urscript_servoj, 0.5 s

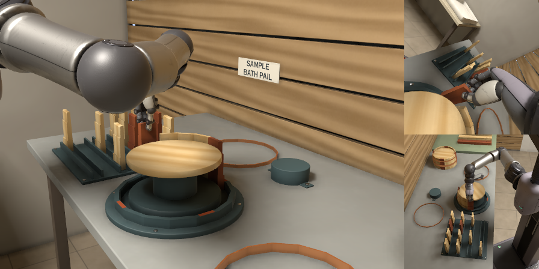R joints 115 111 62 132 -72 -64 -47, 320 -245 134, 2 3 -100, 43 90 3, 4, tips 12 30 104, 19 47 105, 5 46 105, -8 36 46. Torso joints 779. Base. Camera -395 -772 380, 84 46 -29, 48 -88 0
servoj([2.0098, 1.9373, 1.0811, 2.3026, -1.2575, -1.1190, -0.8231])
rq_move(243)
set_thumb([0.012, 0.030, 0.104])
set_index([0.019, 0.047, 0.105])
set_middle([0.005, 0.046, 0.105])
set_ring([-0.008, 0.036, 0.046])
set_torso([0.779])
set_base([0.000, 0.000, 0.0000])

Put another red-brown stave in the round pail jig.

servoj([2.0024, 1.9719, 1.0925, 2.2891, -1.2588, -1.1464, -0.8534])
rq_move(255)
set_thumb([0.013, 0.041, 0.101])
set_index([0.019, 0.042, 0.103])
set_middle([0.004, 0.041, 0.103])
set_ring([-0.008, 0.035, 0.047])
set_base([0.000, 0.000, 0.0001])
